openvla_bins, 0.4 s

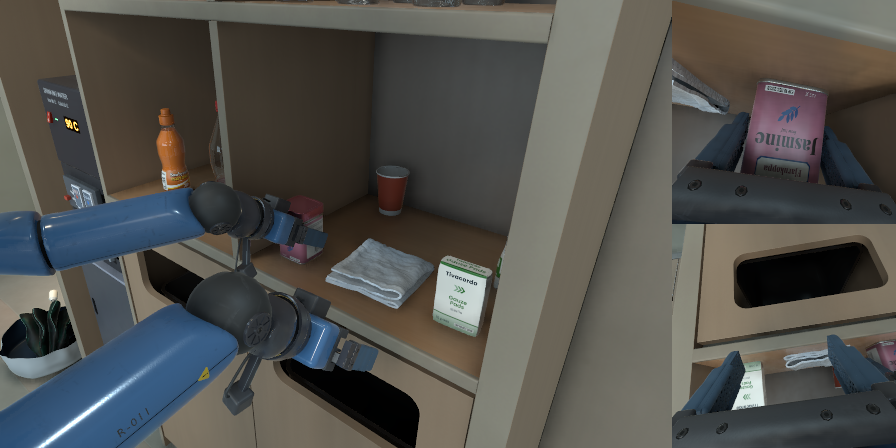R -2 154 601, 42 33 85, -82 -27 51, 94. L -63 16 856, 51 18 84, -80 -28 54, 77. Camera 445, 1 -89 -45

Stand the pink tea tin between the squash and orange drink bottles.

128 128 128 128 128 128 255 128 128 127 128 128 128 156
